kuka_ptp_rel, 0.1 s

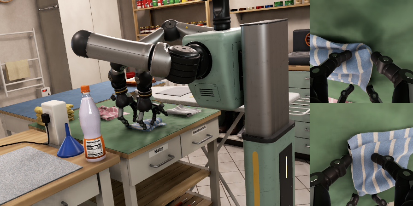R joints 111 -19 -129 64 -67 38 -99, 545 68 895, -5 -17 -98, 0 -99 17, 30, tips 0 -24 145, 23 103 129, 0 23 147, -23 102 129. L joints 110 29 -113 130 -61 -7 96, 427 68 895, 18 -16 -97, 5 99 -16, 30, tips 0 25 145, 23 -102 129, 0 -23 146, -23 -98 133. Torso joints 685. Base. Camera -604 1096 1347, 67 -70 -24, -74 -67 -10

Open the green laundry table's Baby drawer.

R: PTP_REL {A1 -0.09, A2 0.13, A3 0.33, A4 -0.18, A5 -0.28, A6 -0.04, A7 -0.11}
R: GRIP(30.4)
L: PTP_REL {A1 0.17, A2 -0.04, A3 0.06, A4 0.10, A5 -0.20, A6 0.23, A7 0.16}
L: GRIP(30.8)
